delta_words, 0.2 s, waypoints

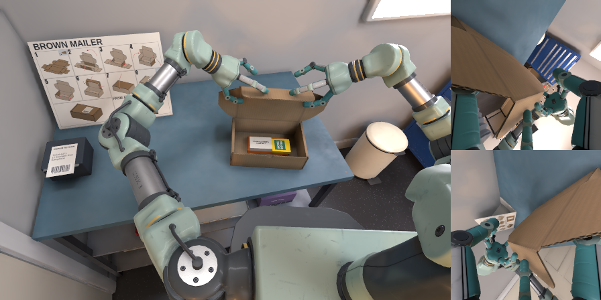R 260 520 620, -75 62 20, 4 35 -94, 100, tips 0 -58 147, 47 29 147, -54 28 146. L 106 521 626, 77 62 13, 12 -34 93, 102, tips 0 58 147, 48 -29 147, -55 -28 146. Base. Camera 1544, 4 81 59, 100 -4 0

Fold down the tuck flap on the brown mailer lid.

R right 20 down 22 near 2 tipnear 2 cw 2 tipright 3 close 2t500499500i503495500m506503500 L left 20 down 22 tipnear 1 ccw 2 tipleft 3 close 3t500500500i502504500m508495500 B500500500
